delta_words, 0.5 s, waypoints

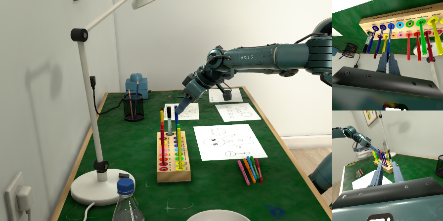R 139 416 1565, -57 0 -82, -82 1 57, 26. L 25 429 1243, -57 78 27, -42 1 -91, 8. Base. Camera 594, -1 33 94, 100 4 0

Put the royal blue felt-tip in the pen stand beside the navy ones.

R right 0 tipaway 0 L right 5 down 22 away 3 tipnear 1 tipleft 2 close 8
